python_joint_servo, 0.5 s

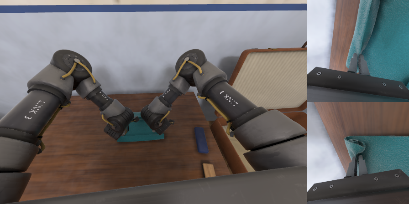R joints 95 -8 -131 116 -73 -54 129, 502 -42 154, 70 10 -71, -71 -1 -70, 7. L joints 97 -1 -139 125 -70 -60 132, 498 123 155, 70 -7 -71, -71 -2 -70, 7. Torso joints 690. Base. Head -6 49. Camera 128 -8 723, 66 -7 -75, -10 -100 0
right.servo_j([1.655, -0.146, -2.291, 2.030, -1.275, -0.934, 2.249])
right.gripper.move(0.007)
left.servo_j([1.694, -0.020, -2.428, 2.177, -1.217, -1.047, 2.299])
left.gripper.move(0.007)
torso.move(0.690)
base.move(0.000, 0.000, 0.000)
head.move(-0.100, 0.851)

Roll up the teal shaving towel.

right.servo_j([1.650, -0.140, -2.292, 2.018, -1.259, -0.937, 2.225])
left.servo_j([1.677, 0.001, -2.410, 2.167, -1.220, -1.055, 2.267])
left.gripper.move(0.005)
torso.move(0.692)
